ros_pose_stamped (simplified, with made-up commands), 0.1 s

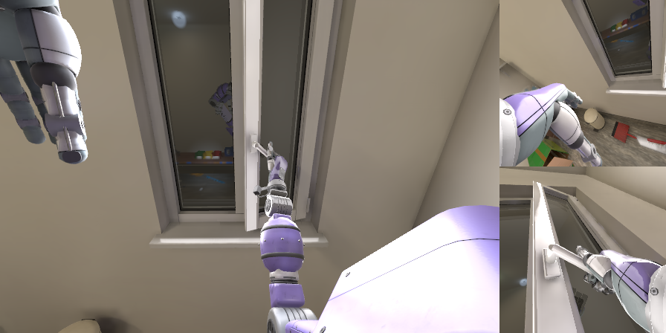R 519 -570 1256, 94 -34 10, -29 -58 76, 0, tips 64 97 78, 22 46 75, 5 44 65, -12 44 67. L 353 -60 1412, 0 0 -100, -100 0 0, 96, tips 15 12 123, 21 -106 124, 4 -106 125, -13 -107 122. Camera 111 -66 1440, 66 -68 -33, -72 -70 0
right_pose: {position: {x: 0.5191, y: -0.5699, z: 1.2562}, orientation: {x: 0.649, y: 0.174, z: 0.608, w: 0.424}}
right_gripper: {position: 0.0000}
right_thumb: {thumb_x: 0.0642, thumb_y: 0.0966, thumb_z: 0.0785}
right_index: {index_x: 0.0219, index_y: 0.0459, index_z: 0.0750}
right_middle: {middle_x: 0.0050, middle_y: 0.0439, middle_z: 0.0649}
right_ring: {ring_x: -0.0118, ring_y: 0.0443, ring_z: 0.0671}
left_pose: {position: {x: 0.3527, y: -0.0597, z: 1.4121}, orientation: {x: 0.707, y: -0.707, z: 0.001, w: 0.001}}
left_gripper: {position: 0.0960}
left_thumb: {thumb_x: 0.0150, thumb_y: 0.0120, thumb_z: 0.1231}
left_index: {index_x: 0.0211, index_y: -0.1056, index_z: 0.1242}
left_middle: {middle_x: 0.0040, middle_y: -0.1062, middle_z: 0.1253}
left_ring: {ring_x: -0.0125, ring_y: -0.1069, ring_z: 0.1215}

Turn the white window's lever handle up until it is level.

right_pose: {position: {x: 0.5078, y: -0.5822, z: 1.2757}, orientation: {x: 0.643, y: 0.229, z: 0.573, w: 0.453}}
right_thumb: {thumb_x: 0.0638, thumb_y: 0.0956, thumb_z: 0.0802}
right_index: {index_x: 0.0219, index_y: 0.0467, index_z: 0.0725}
right_middle: {middle_x: 0.0050, middle_y: 0.0459, middle_z: 0.0609}
right_ring: {ring_x: -0.0118, ring_y: 0.0457, ring_z: 0.0646}
left_pose: {position: {x: 0.3505, y: -0.0606, z: 1.4118}, orientation: {x: 0.707, y: -0.707, z: 0.000, w: 0.000}}
